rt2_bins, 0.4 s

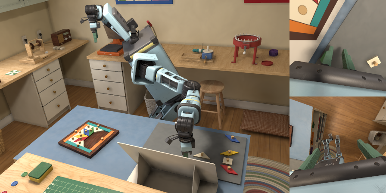R 390 -185 447, 0 0 -100, 0 -100 0, 110. L -40 796 64, 0 0 -100, -14 -99 0, 26. Base. Camera 201 1758 971, -6 -87 -48, -99 11 -8

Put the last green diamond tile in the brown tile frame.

0 128 128 128 128 128 128 0 128 128 128 128 128 128 194 72 162 128
